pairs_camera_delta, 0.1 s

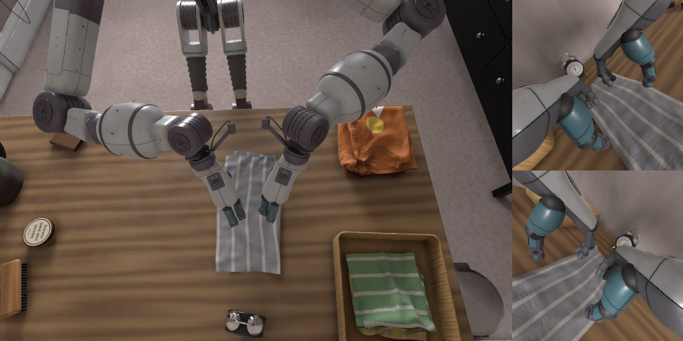R -70 92 826, 10 41 91, 38 83 -41, 76, tips 21 9 153, 30 106 155, 6 106 155. L 53 79 823, 1 40 92, 38 -85 36, 75, tips 21 -10 153, 30 -106 154, 6 -106 154. Base. Camera 1641, -6 -41 -91

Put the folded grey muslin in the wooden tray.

R: position x=-2 y=-5 z=+5 rotation rx=+0.0 ry=+0.6 rz=+1.5 thumb thumb_x=+0 thumb_y=+0 thumb_z=+0 index index_x=+0 index_y=+0 index_z=+0 middle middle_x=+0 middle_y=+0 middle_z=+0 | L: position x=-1 y=+6 z=+1 rotation rx=+0.2 ry=-0.5 rz=-2.0 grip=+1 thumb thumb_x=+0 thumb_y=+0 thumb_z=+0 index index_x=+0 index_y=+0 index_z=+0 middle middle_x=+0 middle_y=+0 middle_z=+0 | base forward=+0 left=+0 turn_left=+0.0
